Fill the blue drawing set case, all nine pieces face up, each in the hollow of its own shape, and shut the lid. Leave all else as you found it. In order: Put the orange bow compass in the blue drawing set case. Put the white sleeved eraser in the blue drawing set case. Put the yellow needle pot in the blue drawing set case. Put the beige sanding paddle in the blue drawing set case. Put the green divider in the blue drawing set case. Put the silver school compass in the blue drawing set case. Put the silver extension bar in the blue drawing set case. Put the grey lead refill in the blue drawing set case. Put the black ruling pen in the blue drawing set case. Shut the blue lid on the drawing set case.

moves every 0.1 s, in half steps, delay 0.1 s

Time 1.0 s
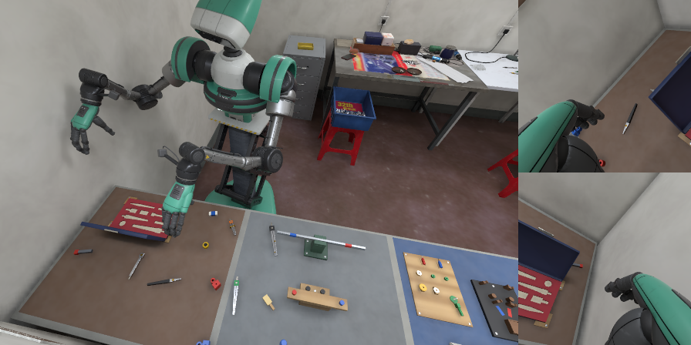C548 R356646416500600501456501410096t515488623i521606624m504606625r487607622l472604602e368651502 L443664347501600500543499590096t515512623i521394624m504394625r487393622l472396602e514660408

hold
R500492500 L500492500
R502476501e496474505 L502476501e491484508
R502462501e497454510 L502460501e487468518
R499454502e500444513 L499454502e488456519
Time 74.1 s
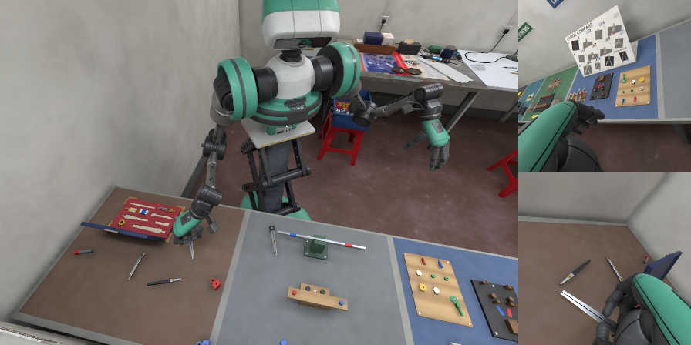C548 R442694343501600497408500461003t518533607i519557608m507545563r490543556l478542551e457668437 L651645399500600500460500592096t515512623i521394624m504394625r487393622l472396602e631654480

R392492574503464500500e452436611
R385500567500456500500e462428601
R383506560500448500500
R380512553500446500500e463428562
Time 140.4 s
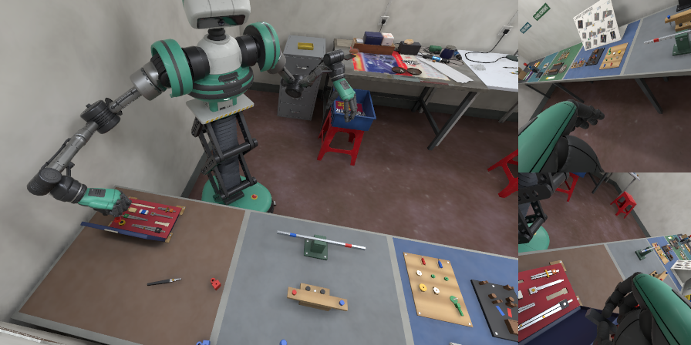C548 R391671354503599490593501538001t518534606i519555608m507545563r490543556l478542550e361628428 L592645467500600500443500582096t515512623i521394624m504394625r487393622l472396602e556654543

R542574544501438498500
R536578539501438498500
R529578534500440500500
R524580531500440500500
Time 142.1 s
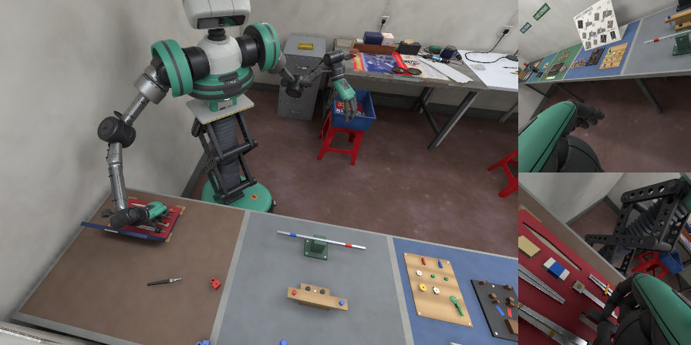C548 R404713371510600500521498598001t518534606i519555608m507545563r490543556l478542550e375639419 L592645467500600500443500582096t515512623i521394624m504394625r487393622l472396602e556654543

R500512500
hold
hold
R500502500
R500506500
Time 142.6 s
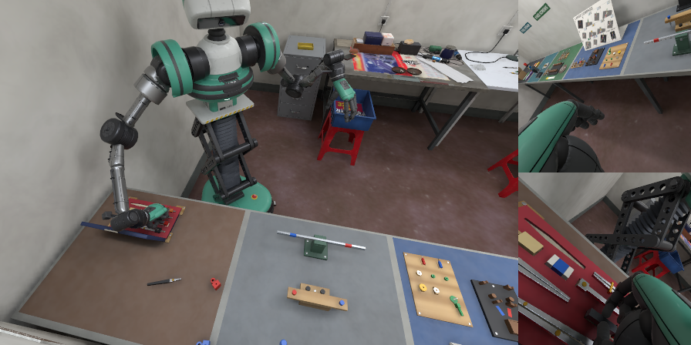C548 R404716371510599501521497598001t518534606i519555608m507545563r490543556l478542550e376640419 L592645467500600500443500582096t515512623i521394624m504394625r487393622l472396602e556655543

R500506500i502493495
R498504499
hold
hold
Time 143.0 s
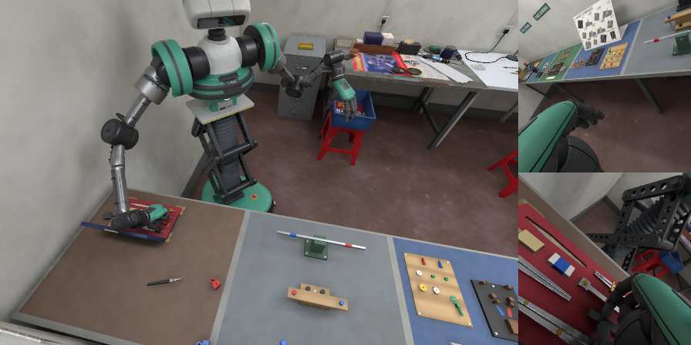C548 R404717371510600501521497598001t517534606i520555608m507545563r490543556l478542550e377640419 L592645467500600500443500582096t515512623i521394624m504394625r487393622l472396602e556654543

hold
Rt500508496i500492495l500500501
R500498500r500500501
Rt501503499i501497499r500500501
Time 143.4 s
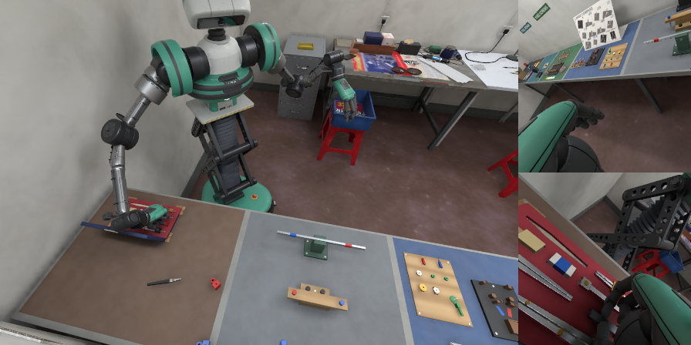C548 R404717371510600501521497598001t517534607i519555608m507545563r490543556l478542551e377640419 L592645467500600500443500582096t515512623i521394624m504394625r487393622l472396602e556654543

Rt500500499i501500500r500500499l500500499
Rt500499499i500502500r500500499l500500499
Rt500497500i500503500
Rt500497500i500503500
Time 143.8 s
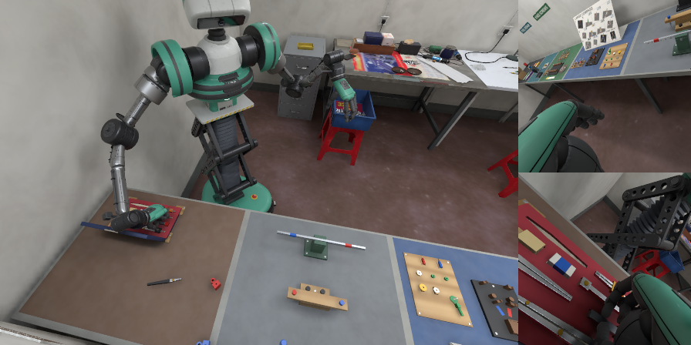C548 R404717371510600501521497598001t517534606i519555608m507545563r490543556l478542550e377640419 L592645467500600500443500582096t515512623i521394624m504394625r487393622l472396602e556654543

Rt500497500i500506500m500499505r500498504l500500503
Rt500499500i499505500m500498507r500499503l501499503
Rm500498508r500498507l501498506
Rt500501500m500500506r500499504l501499503
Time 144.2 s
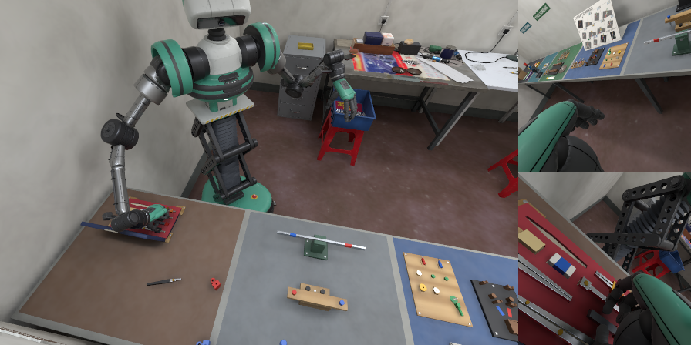C548 R404717371510600501521497598007t517530606i519561608m507544567r490542558l478541553e377640419 L592645467500600500443500582096t515512623i521394624m504394625r487393622l472396602e556654543

Rl501498504
Rm500501502r500500502l501499503
hold
Ri499500500r500500502l500500502
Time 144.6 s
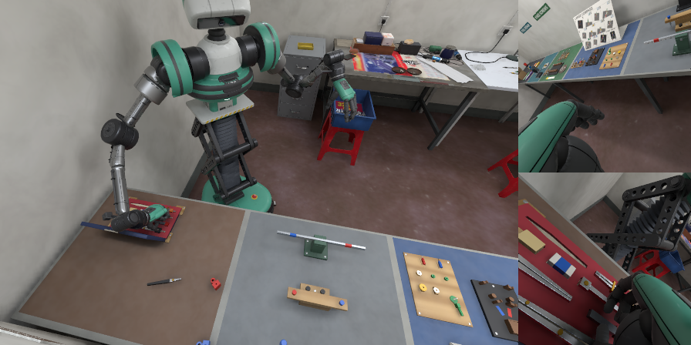C548 R404717371510600501521497598007t517531606i518562608m507543573r490541563l479539557e377640419 L592645467500600500443500582096t515512623i521394624m504394625r487393622l472396602e556654543

Rm500500501r500500502
R501496498500502500500
R504476495500510500500
R507456490500520500500
R509448484500534500500
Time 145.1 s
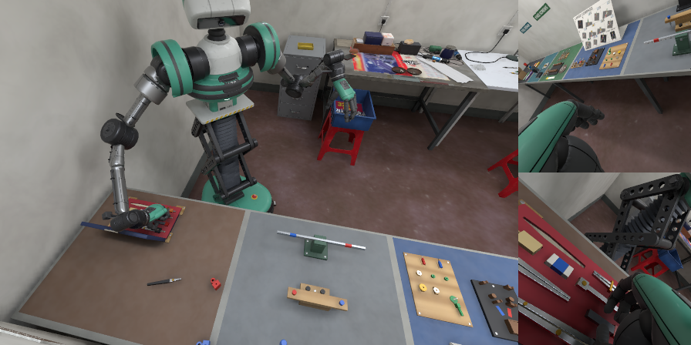C548 R404715370510600500524497597007t517531606i518563608m507543574r490541565l479539559e376640419 L592645467500600500443500582096t515512623i521394624m504394625r487393622l472396602e556655543

R514448478500546497500
R520448473500556497500
R526450469498562499500t500497500i500503500
R527454468498564499500
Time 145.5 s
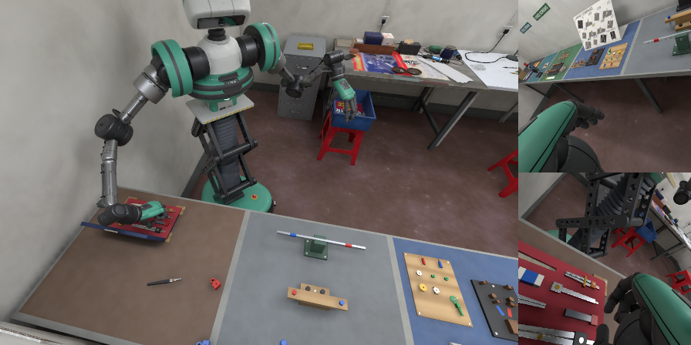C548 R408704366510599497554497584007t517531606i518563608m507543574r490541565l479539559e372637421 L592645467500600500443500582096t515512623i521394624m504394625r487393622l472396602e556654543

R531460468498564499500
R537464468498564499500
R542468467498564499500e487502520
R546474465498564499500
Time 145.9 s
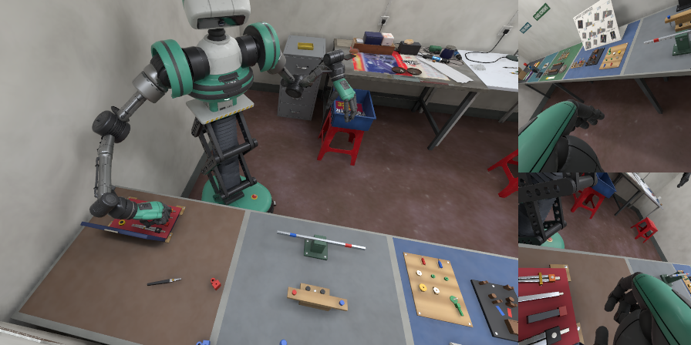C548 R414695359507599491586498550011t517528606i518565608m507544574r490541565l479539559e368636425 L592645467500600500443500582096t515512623i521394624m504394625r487393622l472396602e556654543

R550480463498566499500
R551488458498566499500
R550494453497564500500
R544502445497564500500
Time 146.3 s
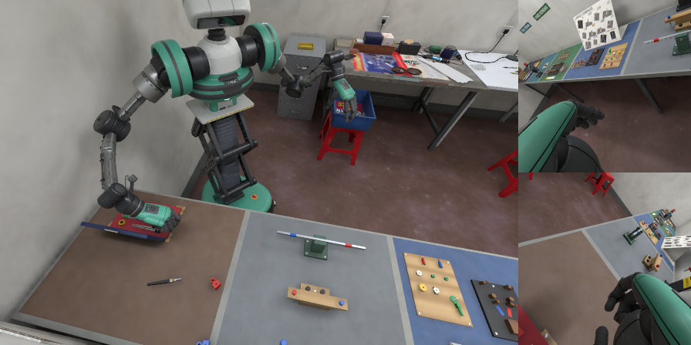C548 R425690351502599488600498504011t517528606i518566608m507544574r490541565l479539559e367638428 L592645467500600500443500582096t515512623i521394624m504394625r487393622l472396602e556654543

R532510437496564499500
R515518426497564500500
R501524418496564502500
R489530417495564504500
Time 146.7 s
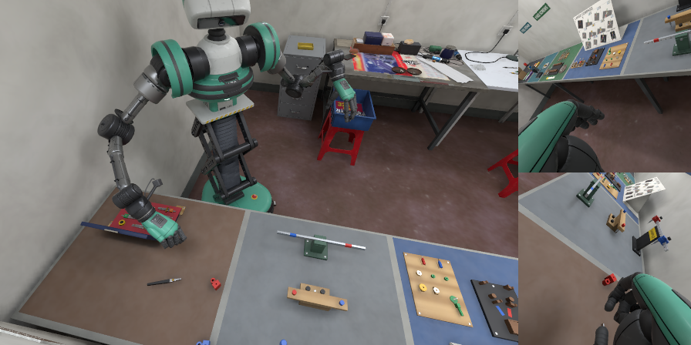C548 R431692337496599488591498458011t517528606i518566608m507544574r490541565l479539559e372640425 L592645467500600500443500582096t515512623i521394624m504394625r487393622l472396602e556654543

R480536423496564505500
R478542436496564505500
R480548447496564505500
R483552462497562508500
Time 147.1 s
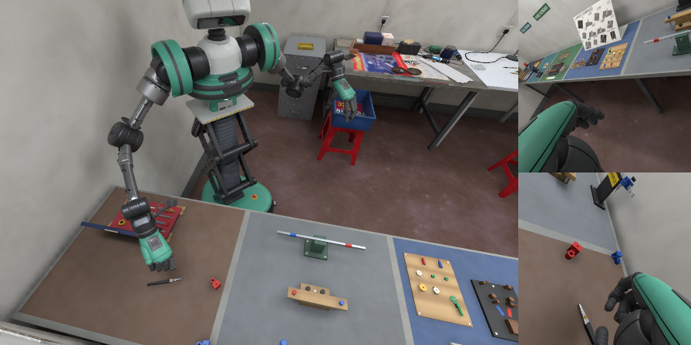C548 R427699321489599490561499421011t517528606i518566608m507544574r490541565l479539559e381645420 L592645467500600500443500582096t515512623i521394624m504394625r487393622l472396602e556654543

R486554475498556509500
R491554486498544506500
R495548494499530504500
R497528500499514504500
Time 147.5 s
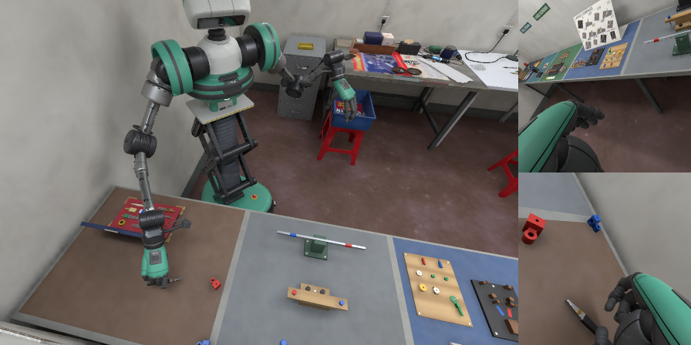C548 R424710315483598495525499403011t517528606i518566608m507544574r490541565l479539559e393651418 L592645467500600500443500582096t515512623i521394624m504394625r487393622l472396602e556654543

R499510502
hold
hold
R492516494502502501500
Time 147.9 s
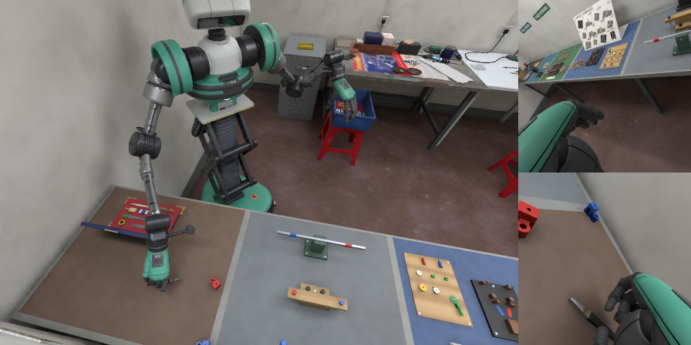C548 R424714315481598496519499402011t517528606i518566608m507544574r490541565l479539559e396653418 L592645467500600500443500582096t515512623i521394624m504394625r487393622l472396602e556654543

R486534489502504501500
R489540492
R497536498
R500520500
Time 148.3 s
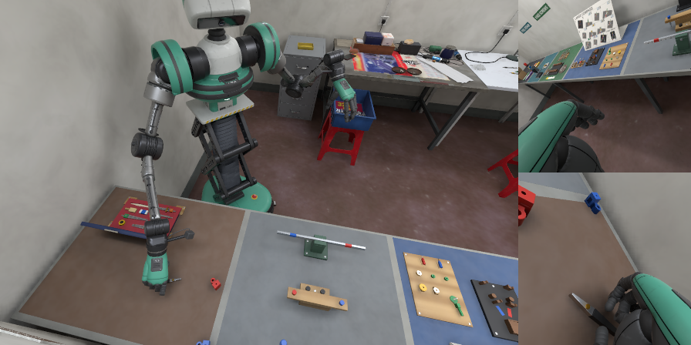C548 R422720313480598497517501401011t517528606i518566608m507544574r490541565l479539559e399653416 L592645467500600500443500582096t515512623i521394624m504394625r487393622l472396602e556654543

hold
hold
hold
R500500503i499501502
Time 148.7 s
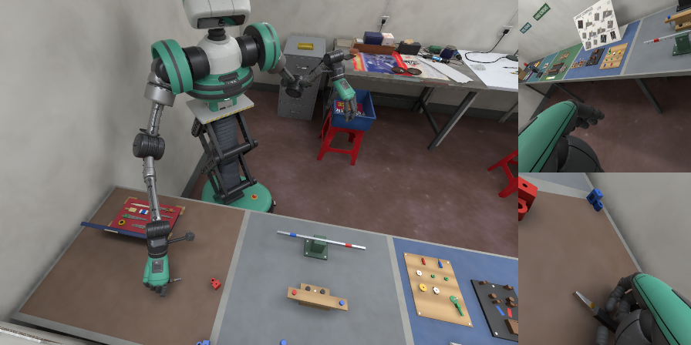C548 R422721313480598496517500401011t517528606i518565607m507544574r490541565l479539559e400653416 L592645467500600500443500582096t515512623i521394624m504394625r487393622l472396602e556654543

R500494503t500503500i500499501
Rt500505501i500496501
Rt500505500i501495500
Ri500495500
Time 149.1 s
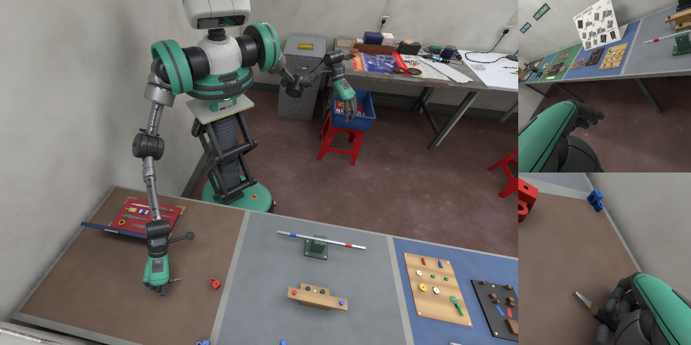C548 R422721313480598497517500401007t517532607i518563608m507544574r490541565l479539559e399653416 L592645467500600500443500582096t515512623i521394624m504394625r487393622l472396602e556655543

Ri501495500
R500498500t500501500i501495500
Rt500502500i501495500
Rt500503500i500495500
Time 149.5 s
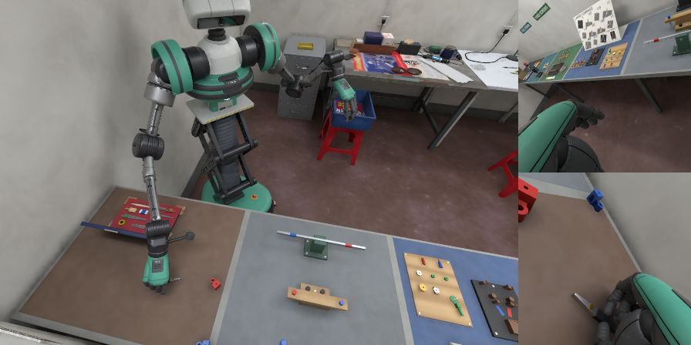C548 R422721313480598497517500401001t517534606i519557608m507544574r490541565l479539559e399653416 L592645467500600500443500582096t515512623i521394624m504394625r487393622l472396602e556654543

Rt500500499i500498498
Rt501503498i501496497m500500498r500500498l500500498
Rt501506496i501494495m500500497r500500497l501500497
Rt501507496i501494496m500500497
